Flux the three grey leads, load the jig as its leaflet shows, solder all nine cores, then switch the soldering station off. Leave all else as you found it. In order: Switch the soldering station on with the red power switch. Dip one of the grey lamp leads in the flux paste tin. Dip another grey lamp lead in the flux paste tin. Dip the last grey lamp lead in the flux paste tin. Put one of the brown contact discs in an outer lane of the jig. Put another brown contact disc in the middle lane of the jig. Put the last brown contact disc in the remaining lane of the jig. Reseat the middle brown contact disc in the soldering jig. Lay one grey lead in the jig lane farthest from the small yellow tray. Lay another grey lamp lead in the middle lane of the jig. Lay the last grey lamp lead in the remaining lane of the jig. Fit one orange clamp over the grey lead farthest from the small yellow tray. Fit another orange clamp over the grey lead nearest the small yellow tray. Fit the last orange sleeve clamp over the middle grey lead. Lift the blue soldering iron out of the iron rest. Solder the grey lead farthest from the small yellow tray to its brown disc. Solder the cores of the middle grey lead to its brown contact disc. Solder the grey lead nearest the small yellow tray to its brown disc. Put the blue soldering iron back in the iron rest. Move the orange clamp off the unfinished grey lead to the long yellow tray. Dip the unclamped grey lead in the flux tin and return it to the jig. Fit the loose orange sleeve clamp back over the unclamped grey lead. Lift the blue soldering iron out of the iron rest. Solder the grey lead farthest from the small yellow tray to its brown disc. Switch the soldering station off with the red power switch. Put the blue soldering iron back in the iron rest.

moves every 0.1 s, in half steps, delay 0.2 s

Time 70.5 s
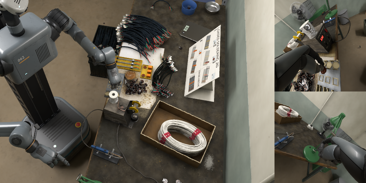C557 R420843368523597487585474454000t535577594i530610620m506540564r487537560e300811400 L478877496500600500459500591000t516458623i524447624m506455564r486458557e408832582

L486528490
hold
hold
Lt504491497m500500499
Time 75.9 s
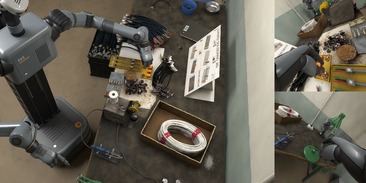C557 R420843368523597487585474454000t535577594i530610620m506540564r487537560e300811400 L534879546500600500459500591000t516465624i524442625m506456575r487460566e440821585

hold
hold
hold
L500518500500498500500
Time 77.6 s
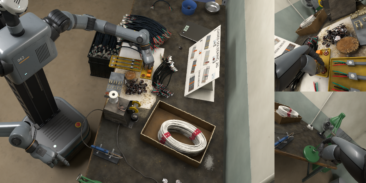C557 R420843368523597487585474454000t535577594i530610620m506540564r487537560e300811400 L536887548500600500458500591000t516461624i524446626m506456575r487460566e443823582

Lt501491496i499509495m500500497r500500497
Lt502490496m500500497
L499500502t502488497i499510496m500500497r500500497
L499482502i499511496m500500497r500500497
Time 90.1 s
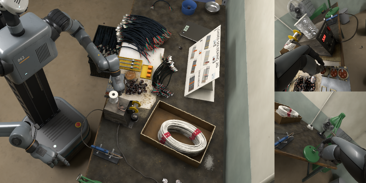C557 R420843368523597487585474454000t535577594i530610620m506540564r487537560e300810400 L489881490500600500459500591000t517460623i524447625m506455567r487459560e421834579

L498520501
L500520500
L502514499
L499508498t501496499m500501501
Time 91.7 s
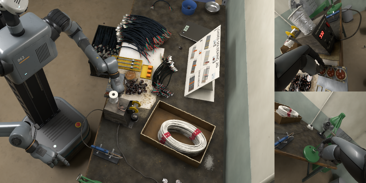C557 R420843368523597487585474454000t535577594i530610620m506540564r487537560e300810400 L488886490500600500454500589000t516459623i524448625m506455564r486457557e419835577

Lt502497499i500503499m500500501
L500498500t502496499r500500501
L500496500t502495499i500505498
Lt502497499i500504498
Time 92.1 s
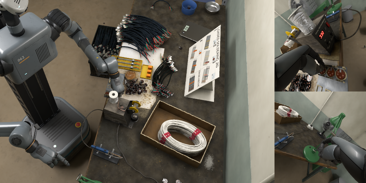C557 R420843368523597487585474454000t535577594i530610620m506540564r487537560e300810400 L488886490500600500454500589000t516459623i524447625m506456566r487458559e419835577

L499498498
Lm500500501
L501502498t501497499i500503499r500501500
L500504500
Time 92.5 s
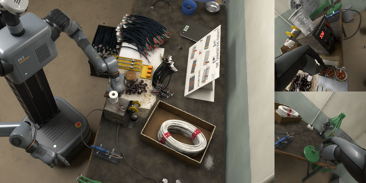C557 R420843368523597487585474454000t535577594i530610620m506540564r487537560e300810400 L488886490500600500454500589000t517460623i524448624m506456566r487458559e419835577

hold
hold
hold
hold
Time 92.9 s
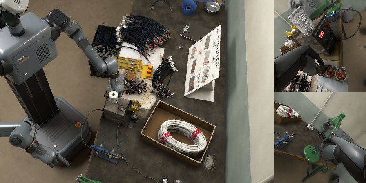C557 R420843368523597487585474454000t535577594i530610620m506540564r487537560e300810400 L488886490500600500454500589000t516460623i524447624m506456567r487459560e418835577

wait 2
Lt501498500i500502500
Lt500499500i500501500
Lt500501500i500499500
Lt500502500i500498500
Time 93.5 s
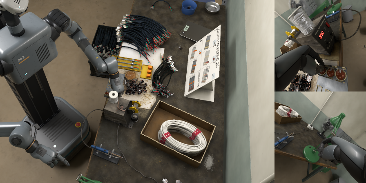C557 R420843368523597487585474454000t535577594i530610620m506540564r487537560e300810400 L488886490500600500454500589000t516460623i524447625m506456567r487459560e418835577

Lt500503500i500497500
hold
hold
Lt500502500
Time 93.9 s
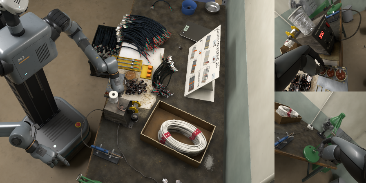C557 R420843368523597487585474454000t535577594i530610620m506540564r487537560e300810400 L488886490500600500454500589000t516462623i524445625m506456567r487459560e418835577

L500496500t501501500
L500484500t501501500
L495470503i500499500m500500503r500501502
L481458507498504499500t500501500m500501505r500501505
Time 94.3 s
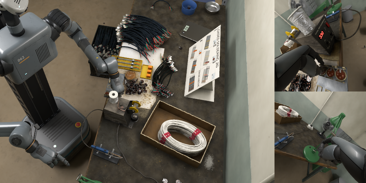C557 R420843368523597487585474454000t535577594i530610620m506540564r487537560e300810400 L488886490500600500454500589000t516463623i524444625m506456567r487459560e419835577

L470462510498508499500i500499500m500500505r500501505
L466484508500508500500t500501500i500499500m500500504r500500504
L473502506500506500500m500500503r500500503
hold
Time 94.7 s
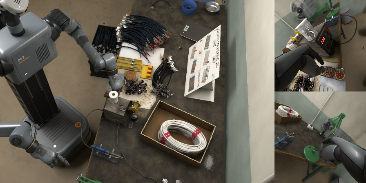C557 R420843368523597487585474454000t535577594i530610620m506540564r487537560e300810400 L483878491500600500458501591000t517464623i524443625m506456572r487460564e416832582

L498502501
hold
hold
hold
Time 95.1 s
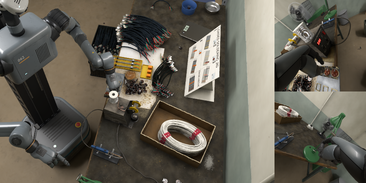C557 R420843368523597487585474454000t535577594i530610620m506540564r487537560e300810400 L481879492500600500459501591000t517465623i524442625m506456575r487460567e415831582

L498512501502506501500
L498524501502510501500
L498526501
L498524499
L498522499500502500500
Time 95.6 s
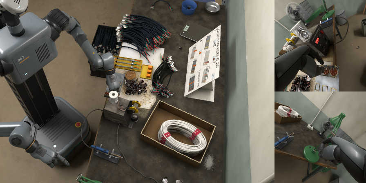C557 R420843368523597487585474454000t535577594i530610620m506540564r487537560e300810400 L481882492500600501463500593000t517465623i524442625m506456575r487460567e416831583

L500518500
L500510500
Lt500501501
hold
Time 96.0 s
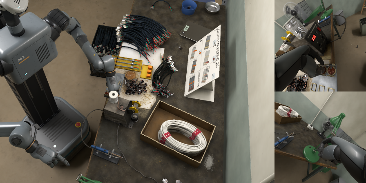C557 R420843368523597487585474454000t535577594i530610620m506540564r487537560e300810400 L480886492500600500464500593000t517464623i524442625m506456575r487460567e416831582

hold
Lt500498500i500502500
Lt500495500i500504500
Li500505500
Lt500495500i500500499
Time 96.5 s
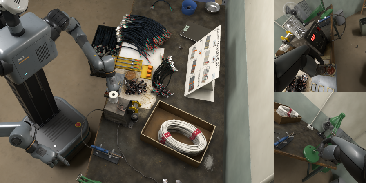C557 R420843368523597487585474454000t535577594i530610620m506540564r487537560e300810400 L480886492500600501464500593000t517464624i524443625m506456575r487460567e416831582

Lt501498499i500503499
Lt501495498i500506498m500500498r500500498
Lt501493497i499509497m500500497r500500497
Lt500497499i499505498m500500497
